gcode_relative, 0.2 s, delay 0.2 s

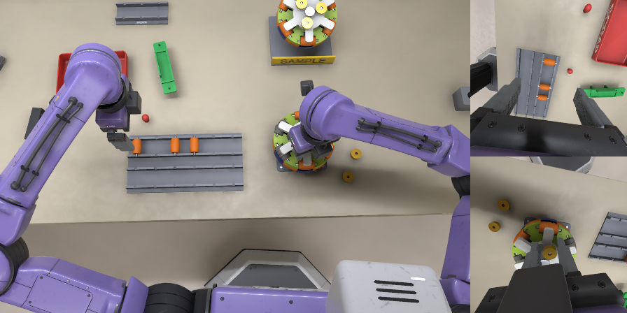R 423 -12 97, 0 0 -100, -41 91 0, 32. L 438 365 175, 0 0 -100, 100 7 0, 94. Base. Camera 142 132 963, 29 1 -96, 5 -100 0

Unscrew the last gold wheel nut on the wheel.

T1 G91 G1 X2.1 Y4.1 Z0.5 A0.0 B0.0 C-24.0 S31.5
